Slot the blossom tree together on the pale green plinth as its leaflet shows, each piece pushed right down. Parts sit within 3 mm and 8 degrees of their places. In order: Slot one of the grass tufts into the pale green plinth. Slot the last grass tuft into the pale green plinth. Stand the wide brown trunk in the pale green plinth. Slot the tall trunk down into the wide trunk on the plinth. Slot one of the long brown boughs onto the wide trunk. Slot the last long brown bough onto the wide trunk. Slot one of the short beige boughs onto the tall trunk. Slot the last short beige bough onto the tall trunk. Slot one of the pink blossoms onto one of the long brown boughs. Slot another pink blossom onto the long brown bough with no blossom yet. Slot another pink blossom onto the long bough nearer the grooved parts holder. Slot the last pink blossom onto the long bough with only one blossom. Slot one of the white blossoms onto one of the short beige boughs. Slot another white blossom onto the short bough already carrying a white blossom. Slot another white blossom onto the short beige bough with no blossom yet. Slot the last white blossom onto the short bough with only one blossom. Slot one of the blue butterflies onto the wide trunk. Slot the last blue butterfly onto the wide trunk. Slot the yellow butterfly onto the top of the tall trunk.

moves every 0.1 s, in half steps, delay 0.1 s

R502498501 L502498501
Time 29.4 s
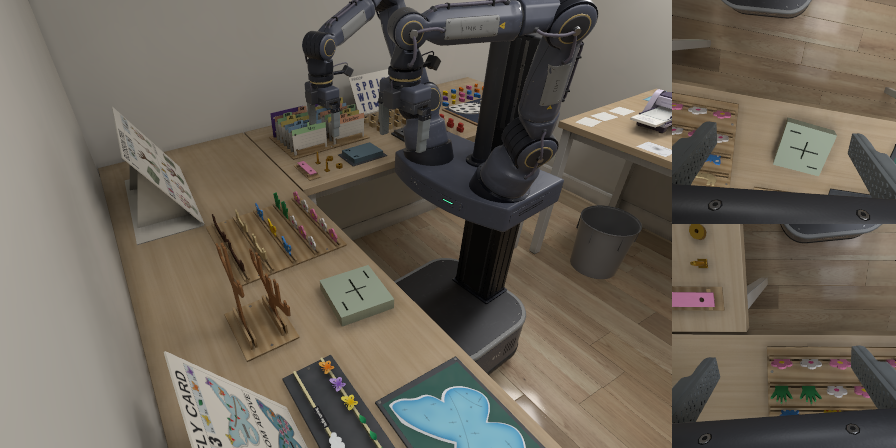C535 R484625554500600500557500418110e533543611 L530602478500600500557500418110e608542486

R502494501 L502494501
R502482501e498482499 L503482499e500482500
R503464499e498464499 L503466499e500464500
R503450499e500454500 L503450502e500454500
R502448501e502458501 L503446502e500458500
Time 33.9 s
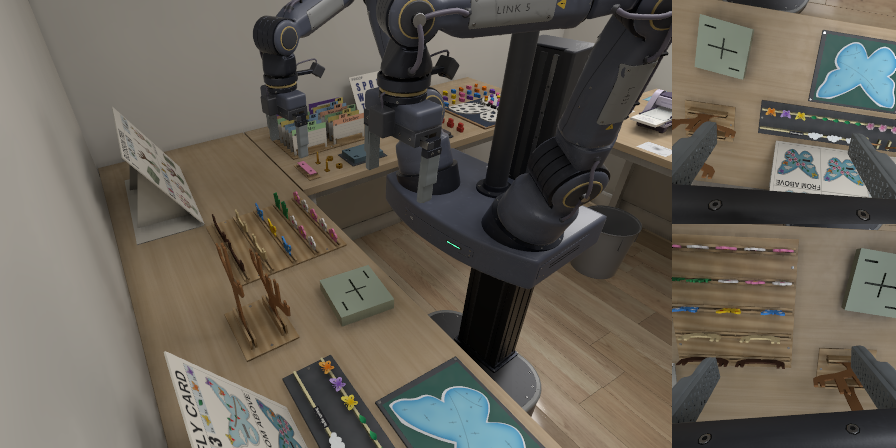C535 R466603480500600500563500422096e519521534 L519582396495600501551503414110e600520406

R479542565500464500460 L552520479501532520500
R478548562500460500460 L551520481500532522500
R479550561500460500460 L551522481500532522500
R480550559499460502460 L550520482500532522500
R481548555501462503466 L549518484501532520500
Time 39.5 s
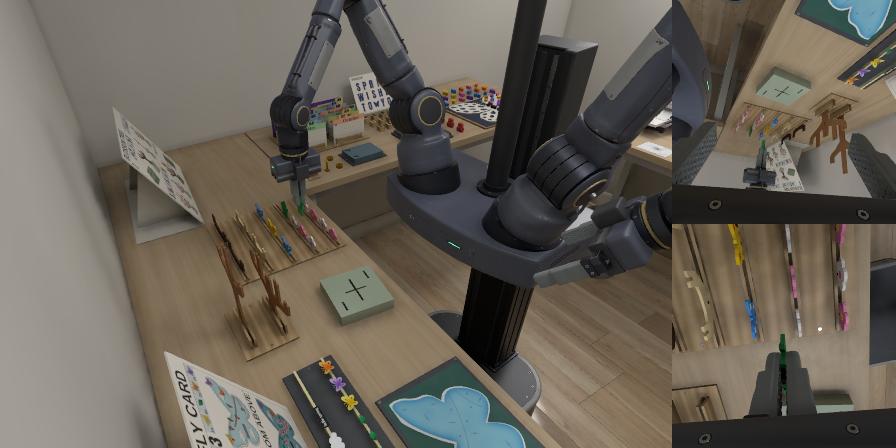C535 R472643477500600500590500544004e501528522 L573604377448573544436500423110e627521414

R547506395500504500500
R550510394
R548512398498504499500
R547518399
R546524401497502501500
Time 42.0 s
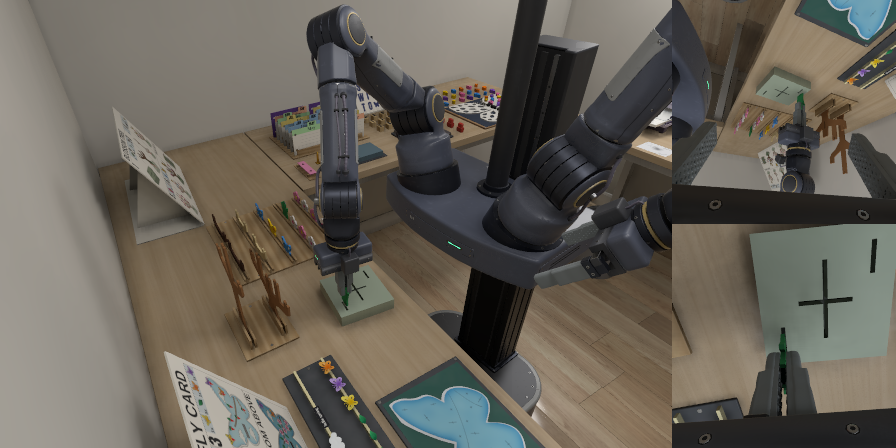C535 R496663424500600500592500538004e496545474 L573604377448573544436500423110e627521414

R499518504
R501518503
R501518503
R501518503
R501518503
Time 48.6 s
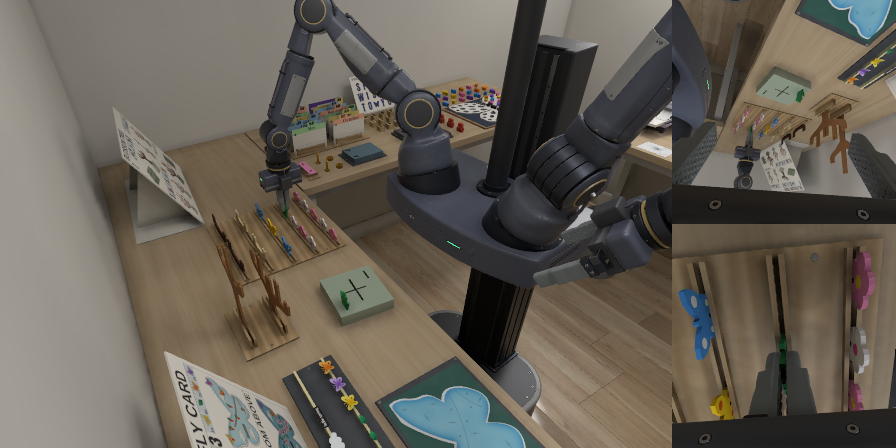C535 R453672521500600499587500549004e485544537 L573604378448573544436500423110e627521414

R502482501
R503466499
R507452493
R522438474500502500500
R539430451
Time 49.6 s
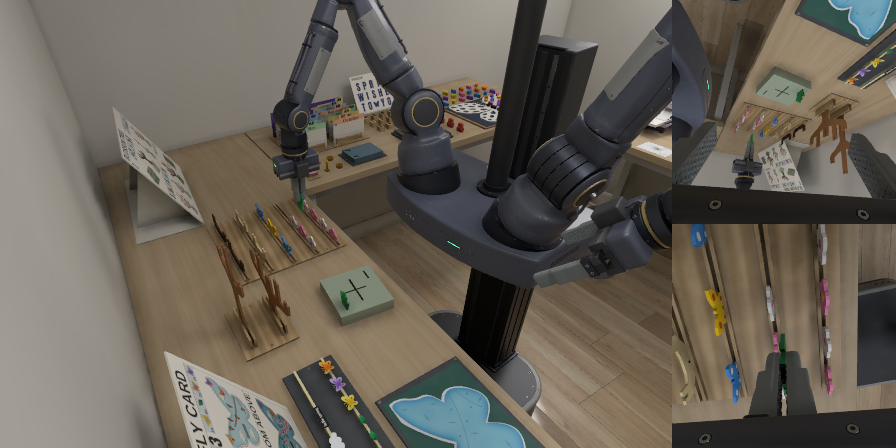C535 R471652498499600500589501545004e501528530 L573604377448573544436500423110e627521415

R570494412498504499500
R571500410498504499500
R570504412498504499500
R571508410500504500500
R570512412500506500500
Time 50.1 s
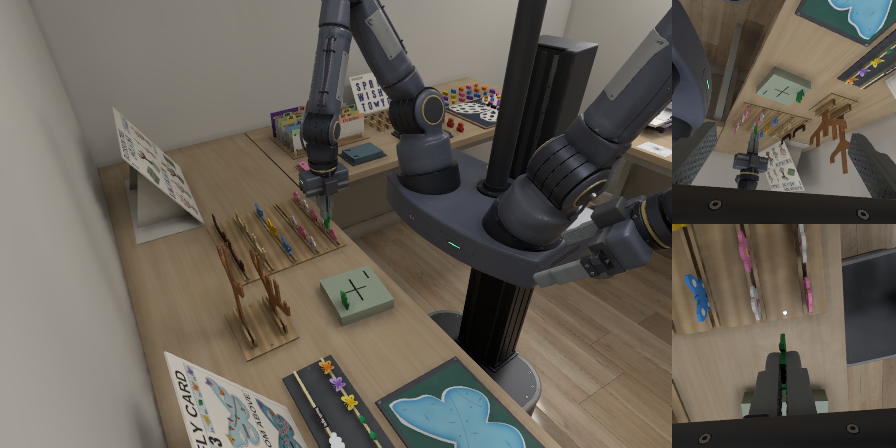C535 R489652474499600500591501542004e501528515 L573604377448573544436500423110e627521415

R570518412
R568522415498504499500
R562528424498504499500
R557534432498504499500
R537534455
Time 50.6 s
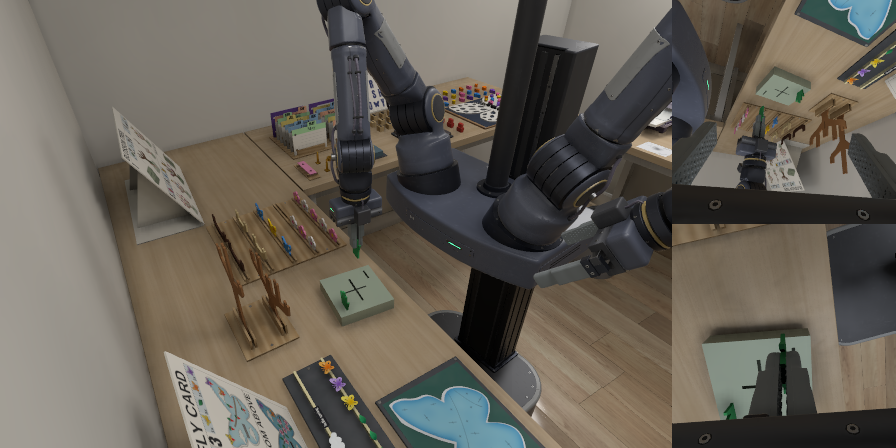C535 R506659453500600500592500539004e502532490 L573604377448573544436500423110e627521415

R521530475
R507516493
hold
R501500503
hold
R501502503
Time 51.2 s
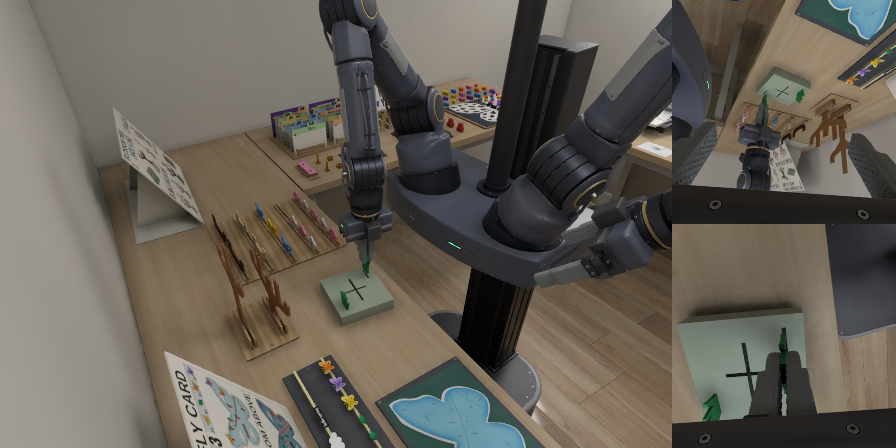C535 R508663449500600500592500538004e502534483 L573604377448573544436500423110e627521415

R501508506
R501516506
R502518504
R501518503
R501518503
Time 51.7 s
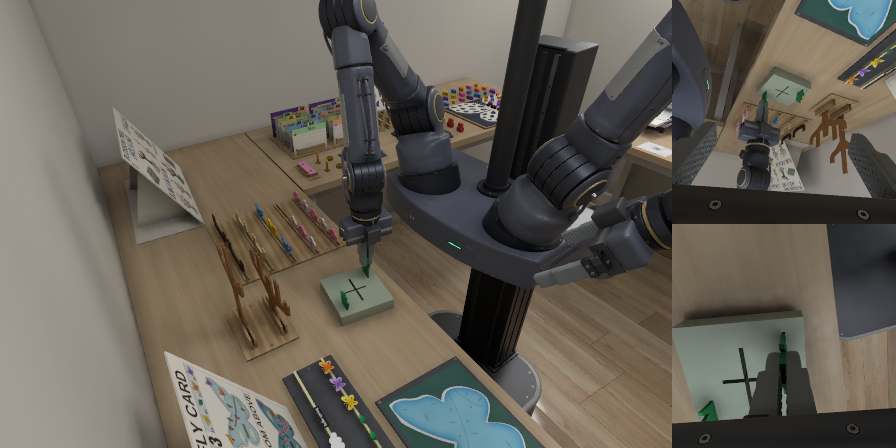C535 R509667450500600500592500538004e502536480 L573604377448573544436500423110e627521414

R501518503
R501518503
R501514503
R501508503
hold
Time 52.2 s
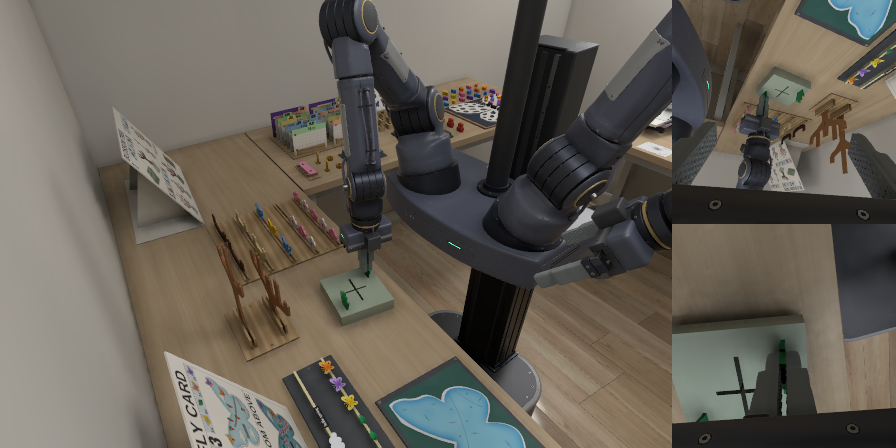C535 R509671450500600500592500538004e503539476 L573604377448573544436500423110e627521415

hold
R501504503501500498514
hold
R501504503500500500500
hold
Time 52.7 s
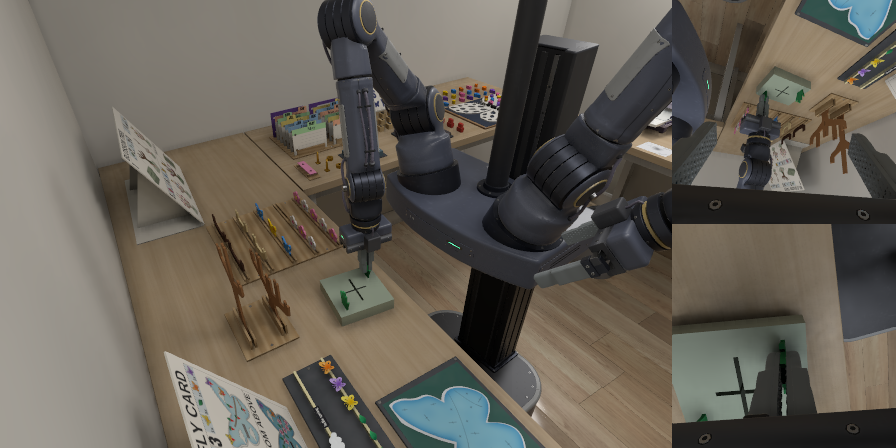C535 R509671450500600500592500538004e502539476 L573604377448573544436500423110e627521414

hold
hold
R501488503
R501474503
R494454498
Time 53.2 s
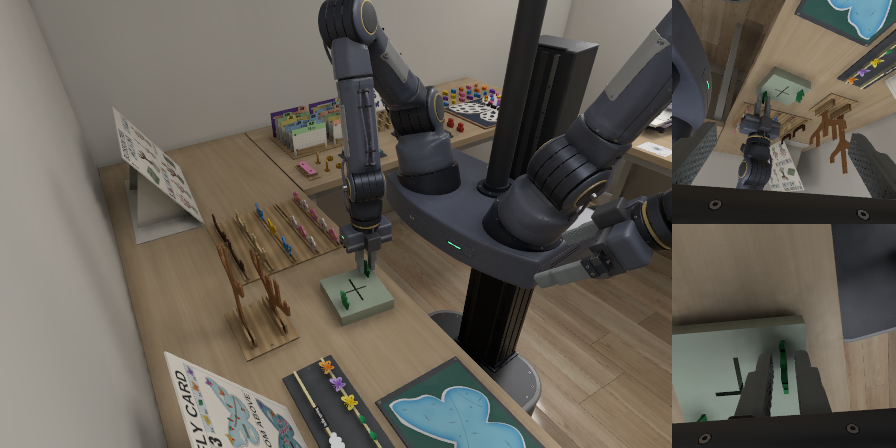C535 R509669450500600500592500538018e502538478 L573604377448573544436500423110e627521415

R484434495
R465426484500498500500
R440436470500496500500
R419448459500494500500
R411458454500494500500
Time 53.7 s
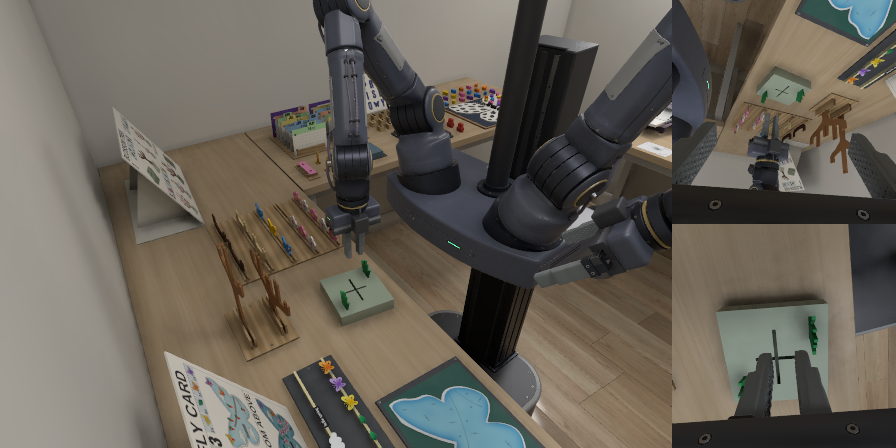C535 R497653444500600500591500541018e498533493 L573604377448573544436500423110e627521414

R408466454500494500500
R406472453500494500500
R406476453500494500500
R405480452500494500500
R410486455499494502500
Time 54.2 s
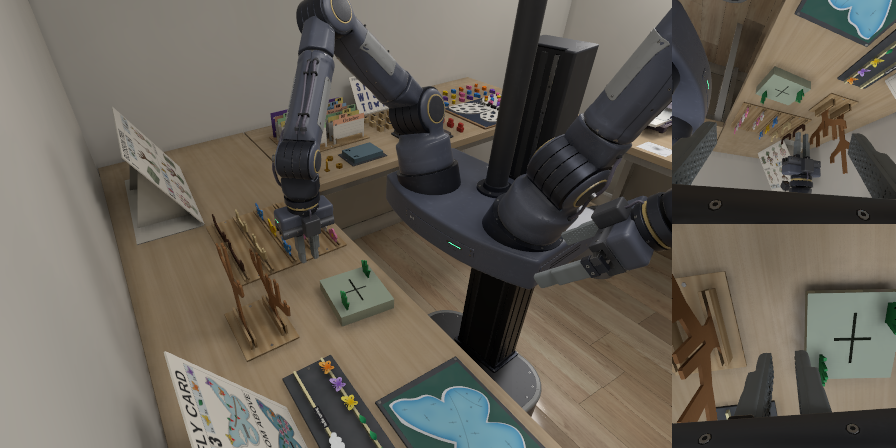C535 R472646431501600500589499546018e489541491 L573604377448573544436500423110e627521415

R414492456499494502500
R434502466
R455510478
R476510489
hold
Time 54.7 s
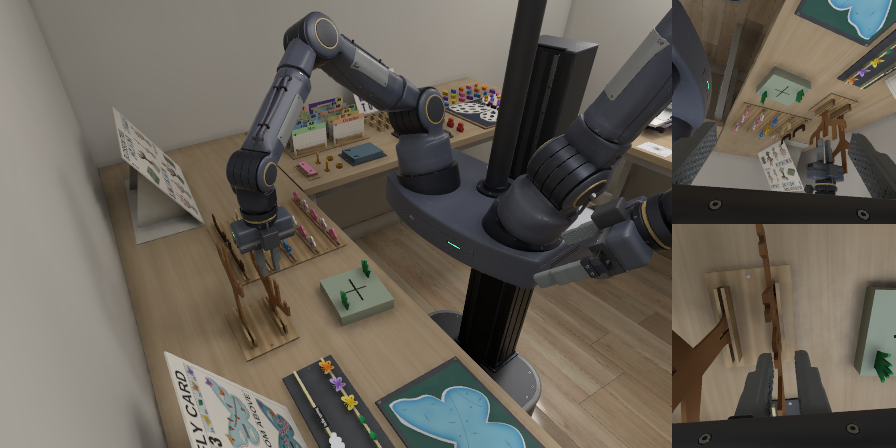C535 R457646423501600500587499548018e484550486 L573604377448573544436500423110e627521415

hold
hold
hold
R499512502
R497524501499498502500
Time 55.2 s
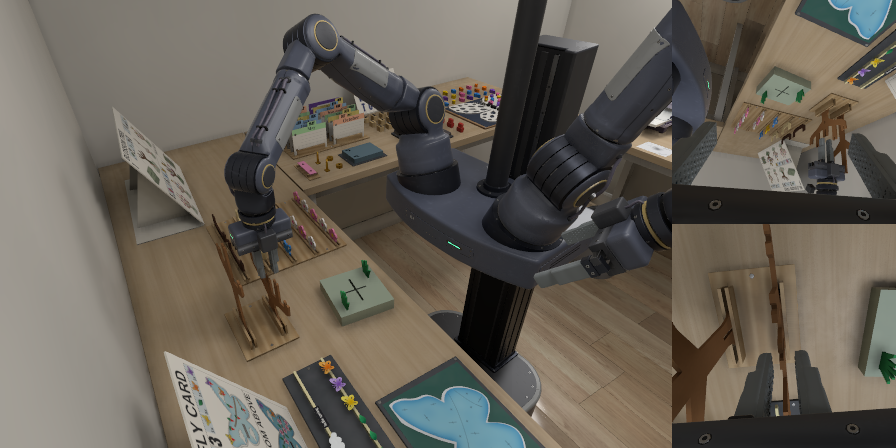C535 R456647422500600500588500548018e484550485 L573604377448573544436500423110e627521415

R497538501
R498542499
R499536502
R501526503500500500500
hold
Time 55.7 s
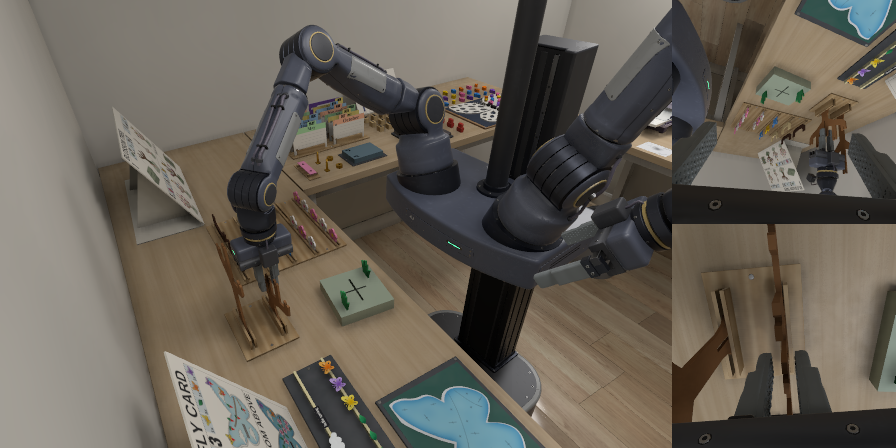C535 R456657422500600500587500549018e482555483 L573604377448573544436500423110e627521415

hold
hold
R502500501500500500482
hold
hold
R499498502
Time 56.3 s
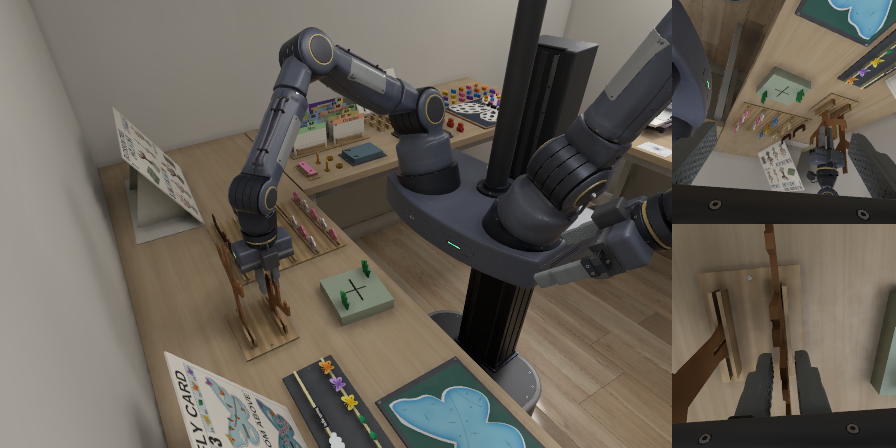C535 R456657422500600500587500549018e481555482 L573604377448573544436500423110e627521415

hold
hold
R501494503
R501488503
R501474503
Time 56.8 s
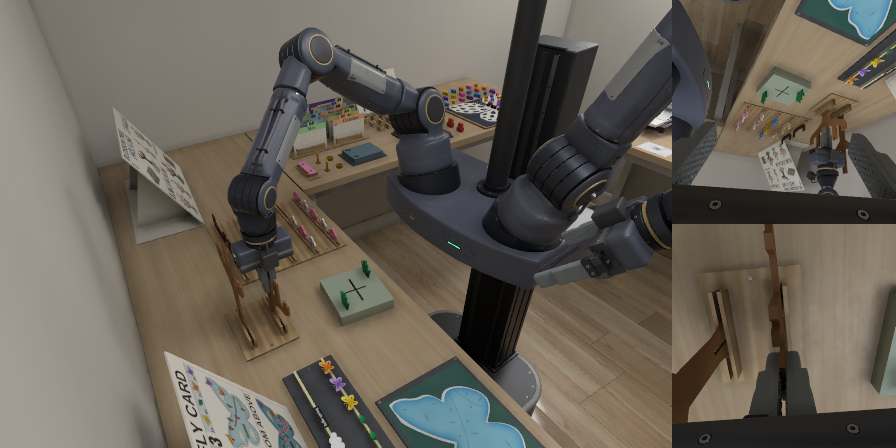C535 R456657422500600500587500549003e482555483 L573604377448573544436500423110e627521415

R502458501
R516442505
R541432515500502500500
R570434524500504500500
R590444530500506500500
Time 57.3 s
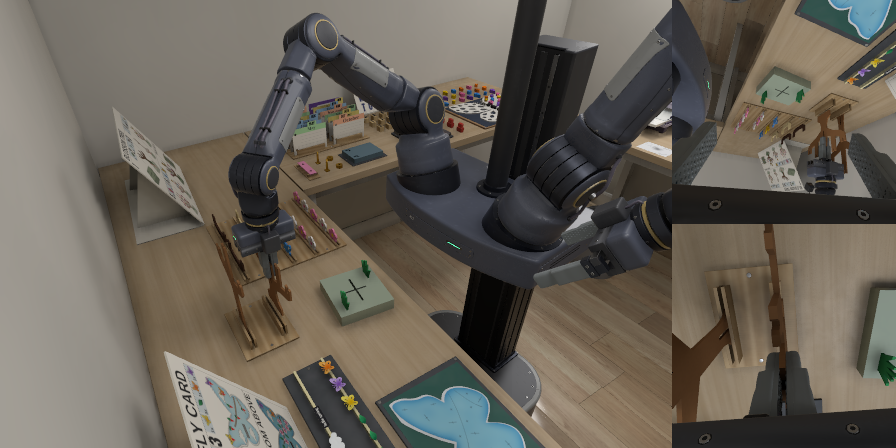C535 R461644424500600500588500548003e488544488 L573604377448573544436500424110e627521415

R600458534500508500500
R603470536501508498500
R606486536501506498500
R609502538501506498500
R597524535500506500500
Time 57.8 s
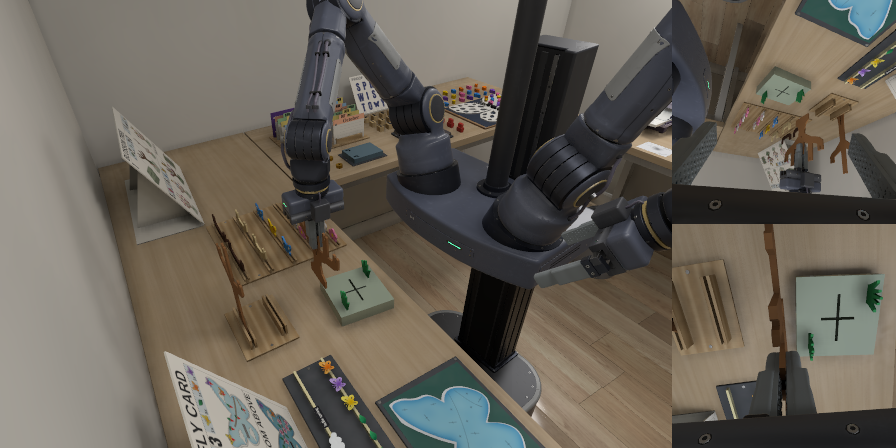C535 R488636432499600500590501543003e499531496 L573604377448573544436500424110e627521415

R578548527500506500500
R548558517501506498500
R523550508
R508532505
hold
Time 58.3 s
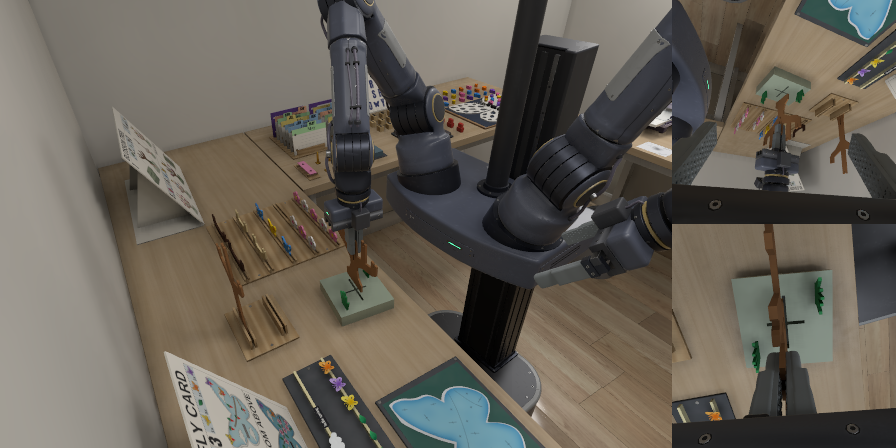C535 R502648437500600501592500539003e501532490 L573604377448573544436500423110e627521414

hold
R499498502
hold
hold
hold
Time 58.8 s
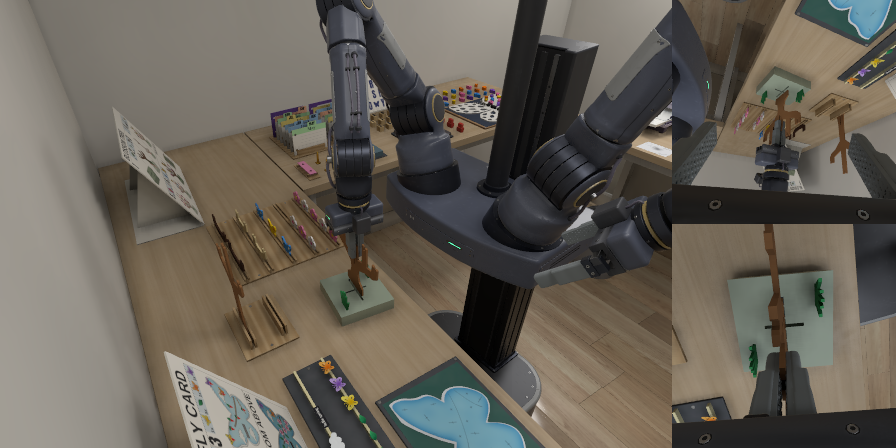C535 R502649437500600500592500539003e501532490 L573604377448573544436500423110e627521415

R499500504
hold
hold
hold
R503506502
R503514502499500502500
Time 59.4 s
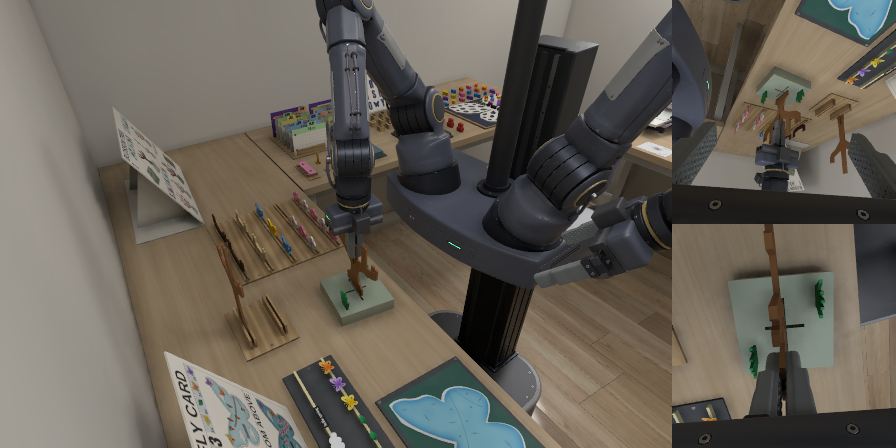C535 R502649437500600500592500539003e501533490 L573604377448573544436500423110e627521415

R502518501
R502516501
R501516503
R501520503
R499520502
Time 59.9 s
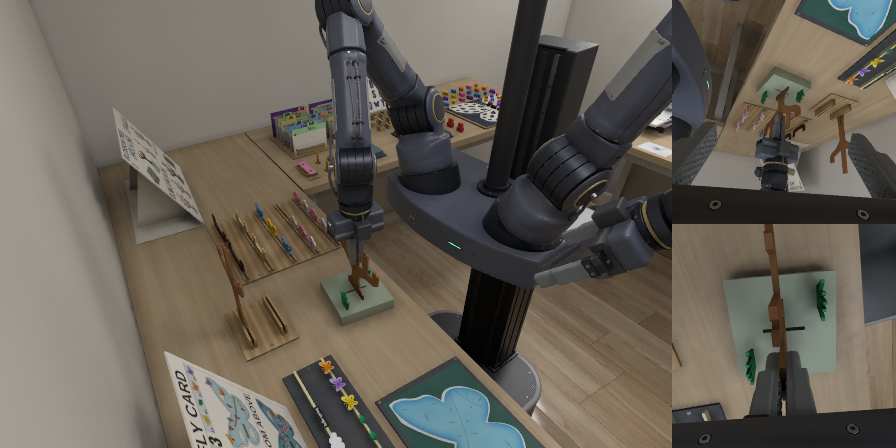C535 R502654437499600500592501539003e500535486 L573604377448573544436500423110e627521415

R499514502
R501508503
R501504503500500500500
hold
hold
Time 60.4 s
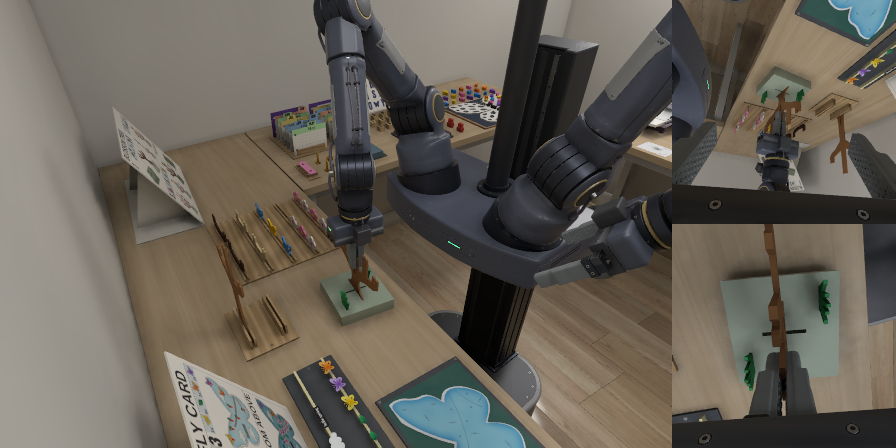C535 R502656437500600500592500539003e500536485 L573604377448573544436500423110e627521414

R501504503500500500515
hold
hold
hold
hold
hold
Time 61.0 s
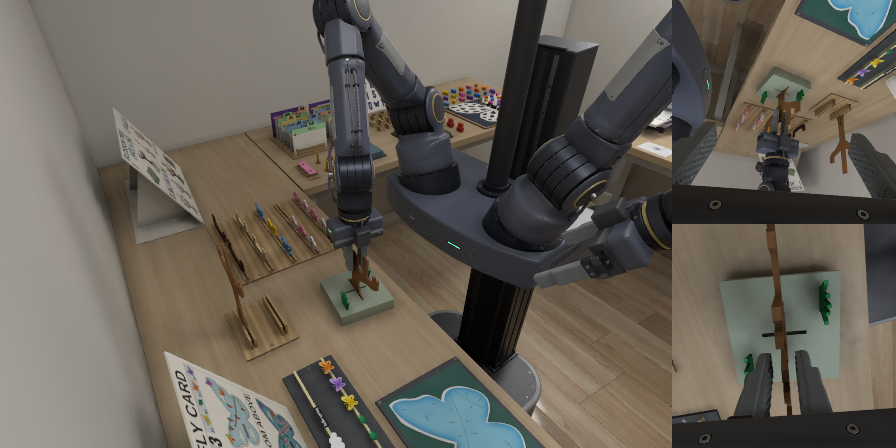C535 R502657437500600500592500539018e500536484 L573604377448573544436500423110e627521415

R501488503
R501474503
R496452502
R489430498
R471416490500498500500
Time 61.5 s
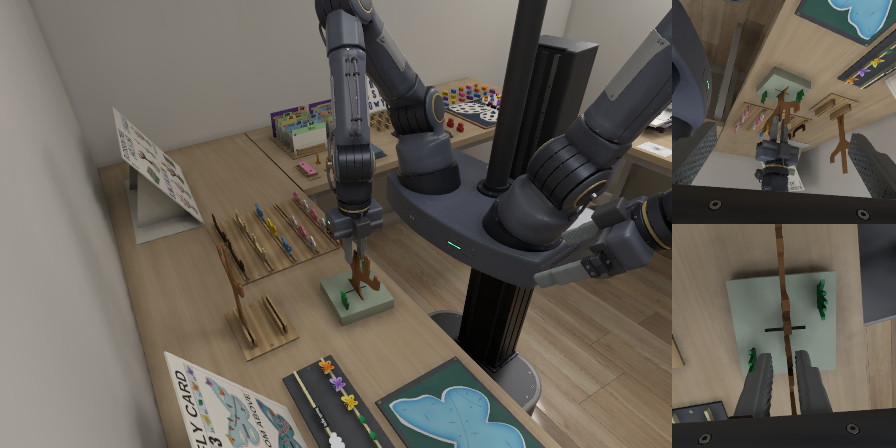C535 R501647437499600500592501539018e501532491 L573604377448573544436500423110e627521415

R445418481
R425428475500496500500
R417436470500494500500
R411440468500494500500
R409446467500496500500
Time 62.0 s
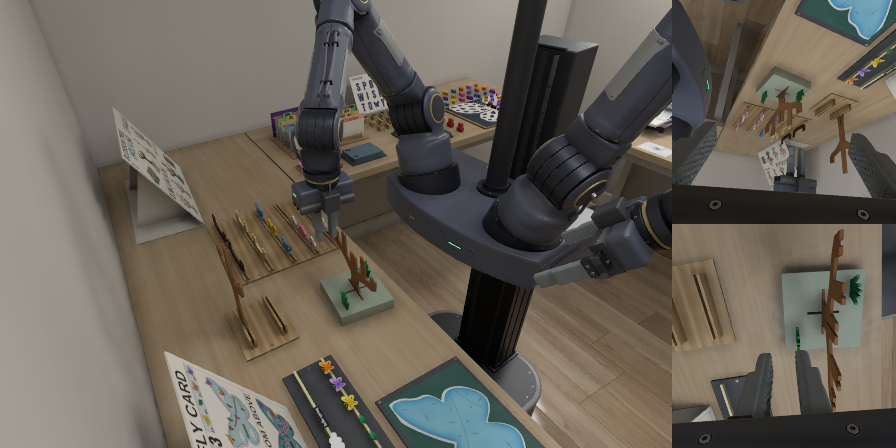C535 R482629429500600500591500543018e498532496 L573604377448573544436500423110e627521414

R408450469500496500500
R407454467500494500500
R403458465499494502500
R402462464499496502500
R405470466499496502500
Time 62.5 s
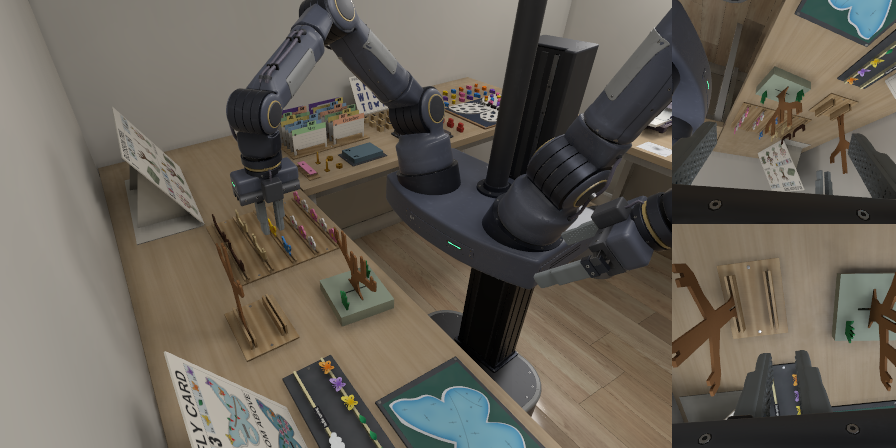C535 R457617420500600500589500547018e491541489 L573604377448573544436500423110e627521415

R413484469499496502500
R428498474
R455512485500498500500
R478514493
hold
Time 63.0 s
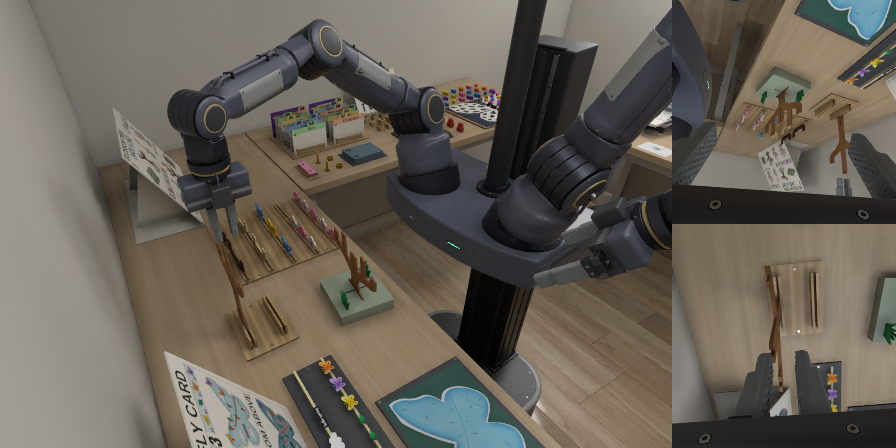C535 R442617414501600500587499549018e485553479 L573604377448573544436500423110e627521415

R499500502
R501500503499500502500
hold
hold
R502512501
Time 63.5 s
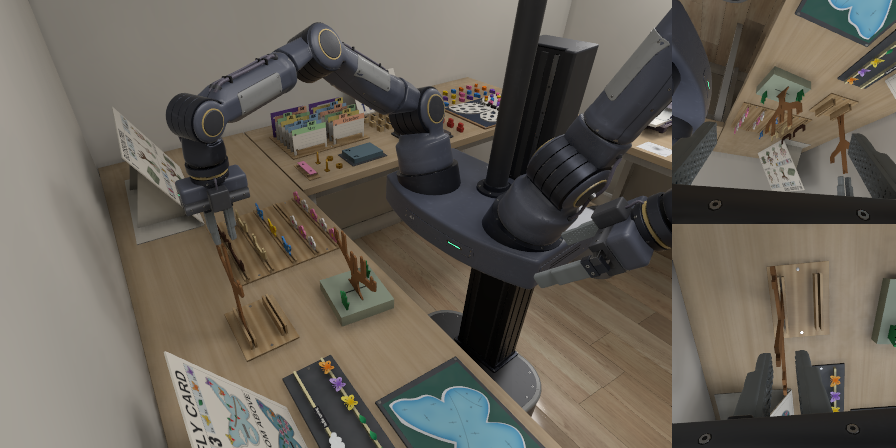C535 R441617414500600500587500549018e485553479 L573604377448573544436500423110e627521415

R500530500
R496548499
R496556499
R499562502
R501558503
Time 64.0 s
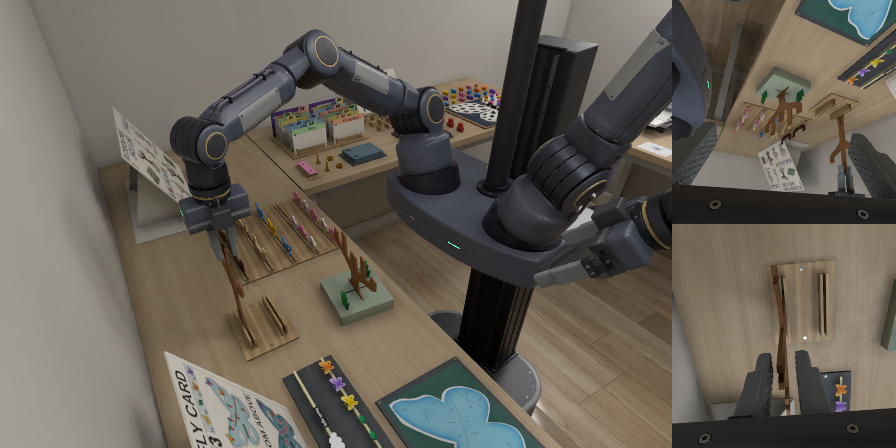C535 R441630413500600500587500549018e483557478 L573604377448573544436500423110e627521415

R501546503
R499530502
R501516503
hold
hold
